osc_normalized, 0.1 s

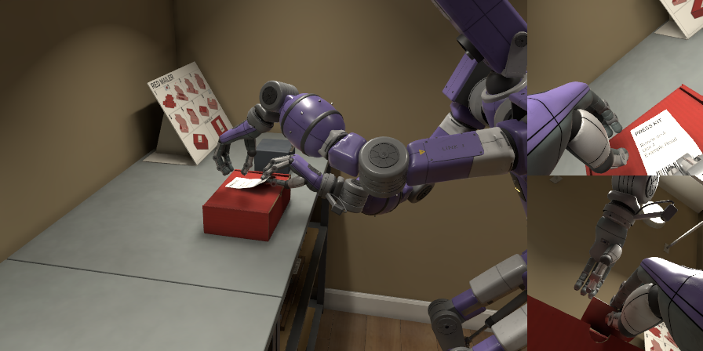R 635 -33 899, 94 -6 -34, 33 -11 94, 0, tips 16 43 123, 20 53 125, 4 52 125, -12 46 120. L 706 -3 936, 4 -1 -100, -97 26 -4, 23, tips 15 -29 124, 21 -66 125, 4 -68 125, -12 -67 122. Base. Camera 543 1144 1385, 8 -92 -37, -100 -8 0

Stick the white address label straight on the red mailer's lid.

[0.000, 0.000, 0.000, 0.000, 0.000, 0.000, 1.00, 0.000, 0.000, 0.000, 0.000, 0.000, 0.000, 0.000, 0.000, 0.000, 0.000, 0.000, 0.000, -0.015, -0.067, -0.041, 0.000, 0.000, 0.000, 0.59, -0.007, 0.072, 0.016, 0.000, -0.041, 0.009, 0.000, -0.016, 0.004, 0.000, 0.000, 0.000, 0.000, 0.000, 0.000]
